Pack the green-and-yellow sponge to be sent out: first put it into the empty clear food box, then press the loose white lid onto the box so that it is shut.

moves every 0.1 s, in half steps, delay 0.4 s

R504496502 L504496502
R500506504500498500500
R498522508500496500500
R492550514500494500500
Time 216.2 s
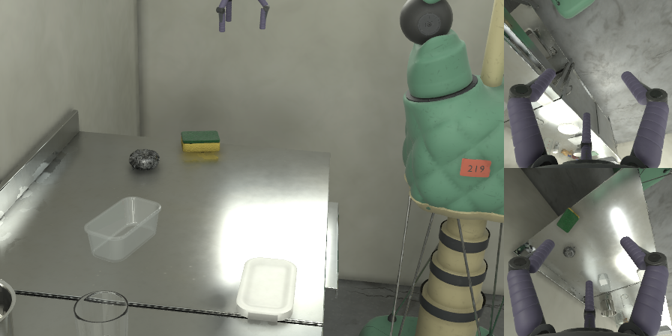C525 R495606659500600500599500488102e573507652 L621607530500600500599500488102e681517588

R486576522500490500500 L501498503
R483598527500486500500
R478610531499484502500
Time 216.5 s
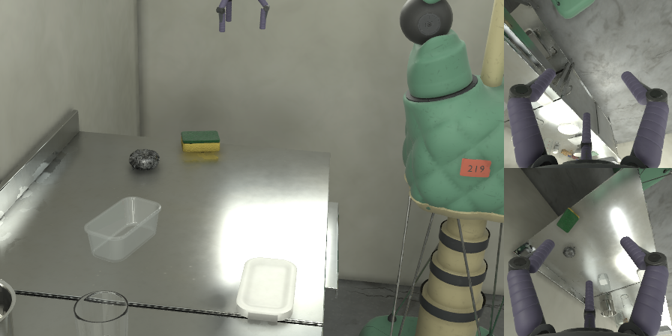C525 R495606659500600500599500489102e573507652 L621607530500600500599500488102e681517588

R478616531499484502500
R480620532499484502500
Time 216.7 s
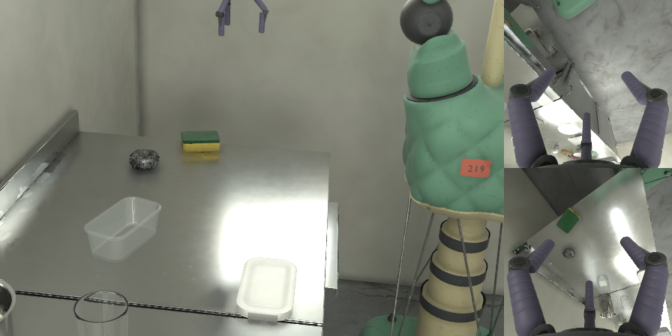C525 R494610660500600500600500490102e571508653 L622607530500600500599500488102e681517588

R480620532501484503500
R481622531501482503500
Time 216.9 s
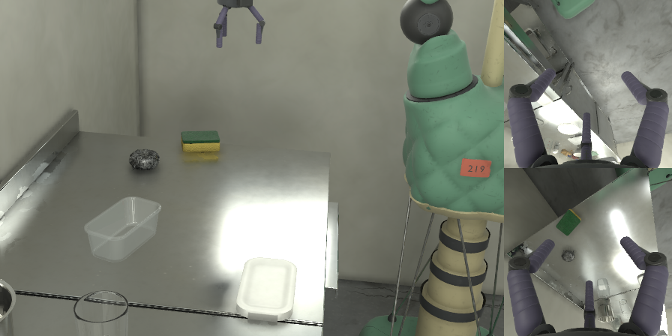C525 R492618662501600500600499494102e566510653 L621607530500600500599500488102e681517588

R481618526501484503500
R486614522500484500500
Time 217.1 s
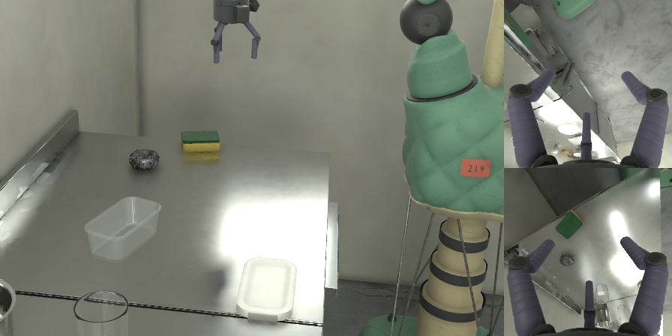C525 R490628664501600500600499499102e559514654 L621607530500600500599500488102e681517588

R489594517500486500500
R495570513
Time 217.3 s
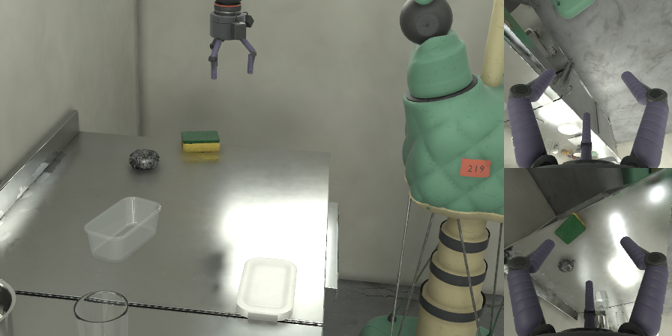C525 R488639667501600500600499504102e552519656 L621607530500600500599500488102e681517588

R498542508501494503500
R500518504
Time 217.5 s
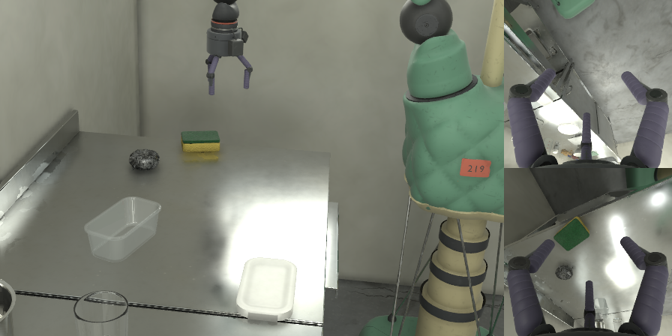C525 R487650669500600500600500509102e545525658 L621607530500600500599500488102e681517588

hold
hold
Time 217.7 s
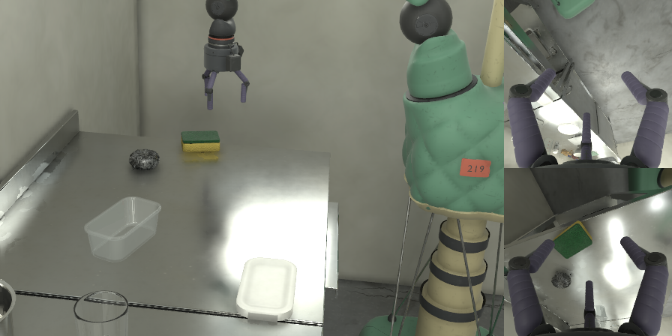C525 R485659671501600500599499513102e540531659 L621607530500600500599500488102e681517588

hold
hold
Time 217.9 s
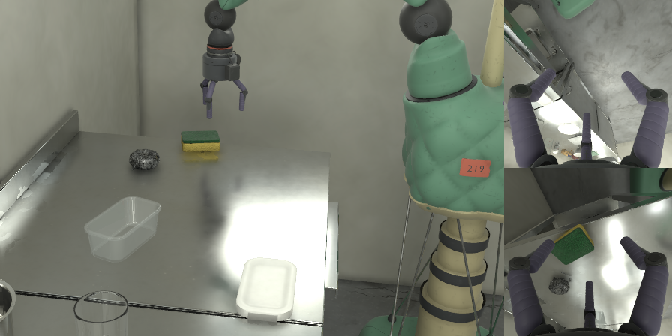C525 R485664672501600500599499515102e537534660 L621607530500600500599500488102e681517588

hold
R503494504
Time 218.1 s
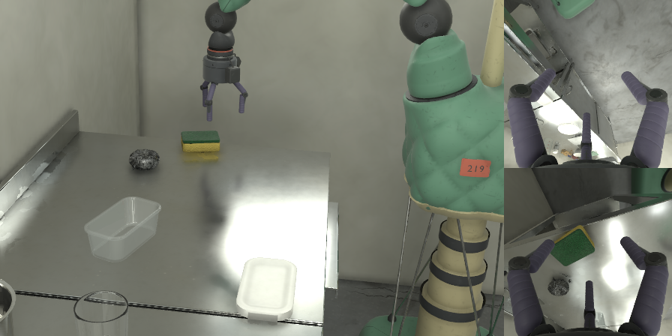C525 R485665672500600500599500516102e537534660 L621607530500600500599500488102e681517588

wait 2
R504496502
R504496502
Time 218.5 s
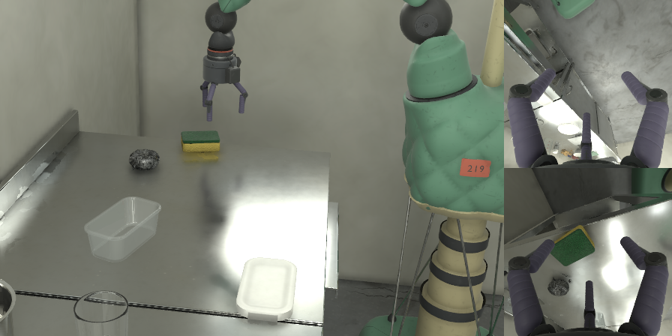C525 R485665672500600500599500516102e537534660 L621607530500600500599500488102e681517588

hold
hold
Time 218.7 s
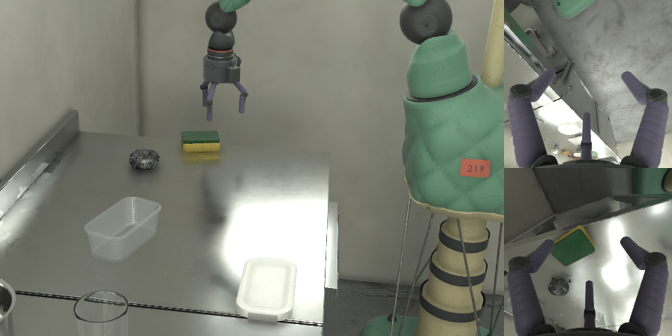C525 R485665672500600500599500516102e537534660 L621607530500600500599500488102e681517588

R502510501
R502524501
R502542501
R504552502
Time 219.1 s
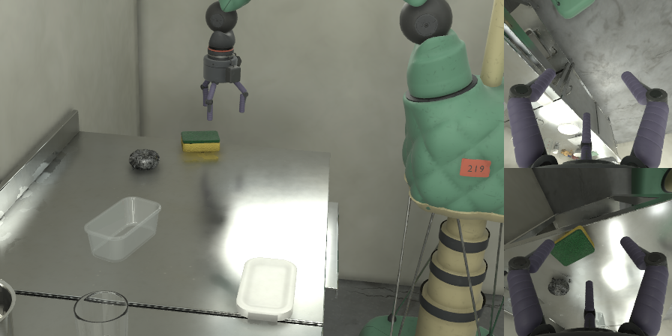C525 R485664672500600500599500516102e537534660 L621607530500600500599500488102e681517588

R504558502
R502554501
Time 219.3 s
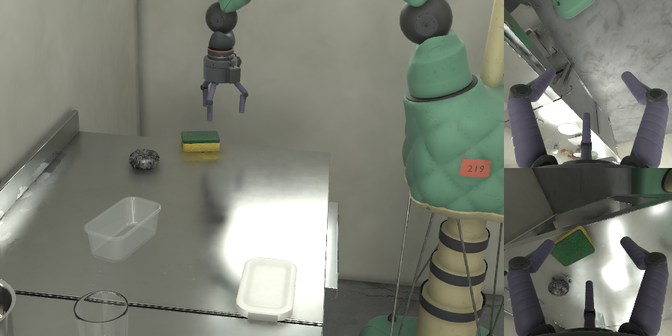C525 R485665672500600500599500516102e537534660 L621607530500600500599500488102e681517588

R502546501
R502536501
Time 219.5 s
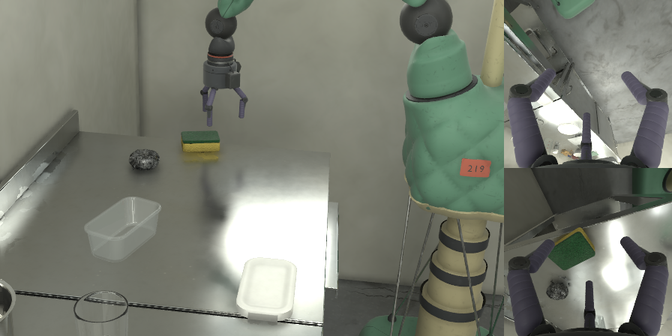C525 R485670672500600500599500516102e535536660 L621607530500600500599500488102e681517588

R502522501
hold
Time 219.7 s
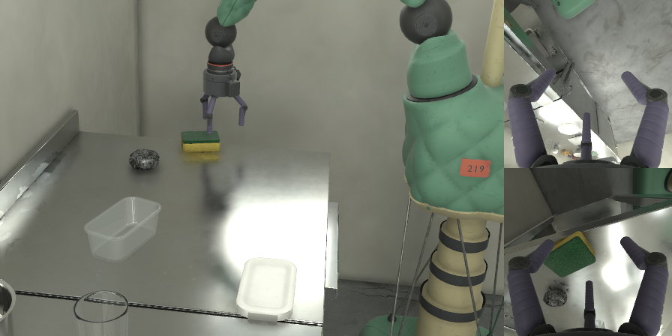C525 R485675672500600500599500516102e533540661 L621607530500600500599500488102e681517588

hold
R504496502500498500460
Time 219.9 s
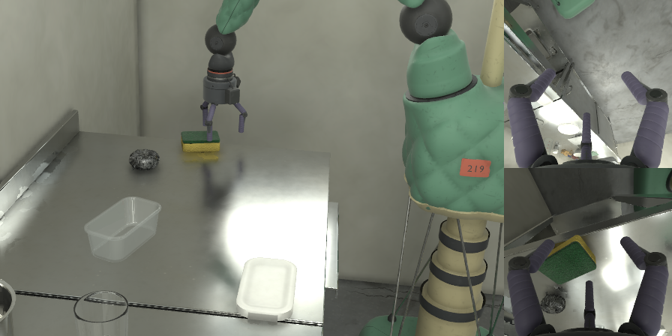C525 R485679672500600500599500516102e531543661 L621607530500600500599500488102e681517588

R504496502500498500460
R501496503500500500460
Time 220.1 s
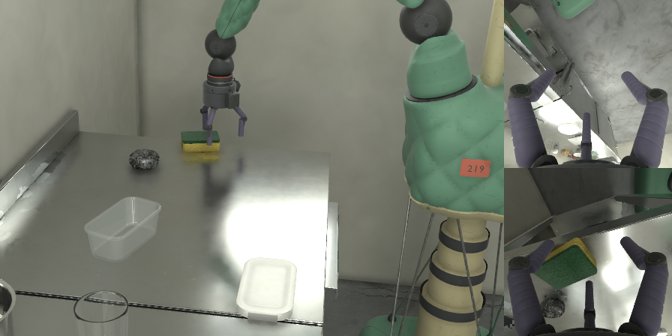C525 R485681672500600500599500516102e530545662 L621607530500600500599500488102e681517588

hold
R501496503500500500464
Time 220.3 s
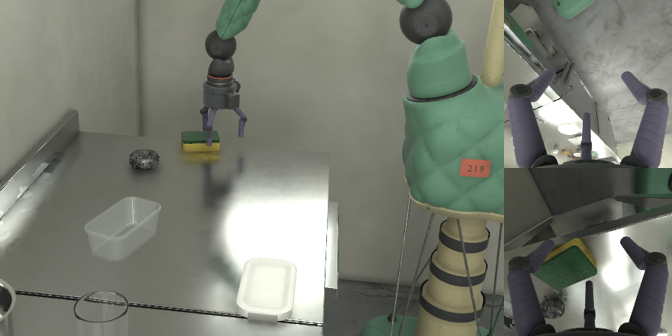C525 R485681672500600500599500516102e529545662 L621607530500600500599500488102e681517588

hold
R506498501498500499500
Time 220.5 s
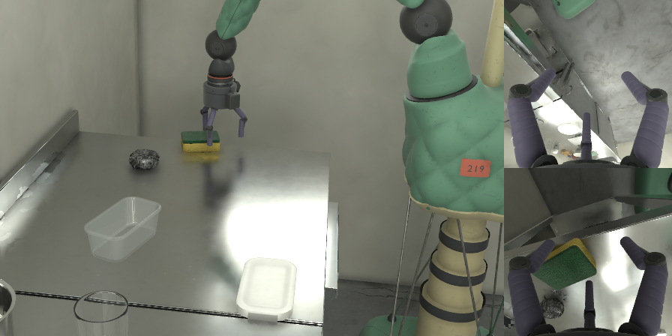C525 R485681672500600500599500517098e529545662 L621607530500600500599500488102e681517588

hold
hold
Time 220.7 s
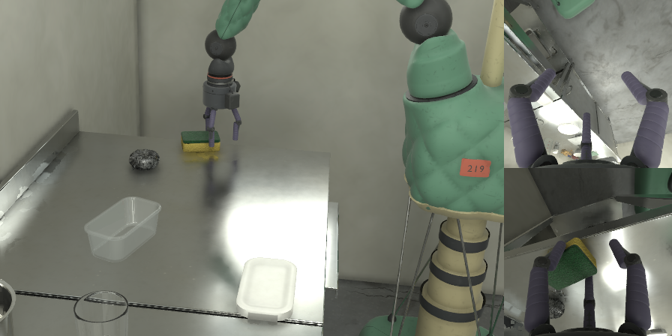C525 R485681672500600500599500516065e529545662 L621607530500600500599500488102e681517588

hold
R502480501500504500500
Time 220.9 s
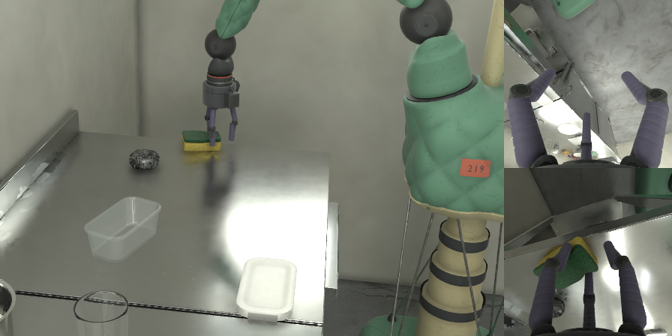C525 R485681672500600500599500517057e530545662 L621607530500600500599500488102e681517588

R502458501497508501500
R498428495496512503500
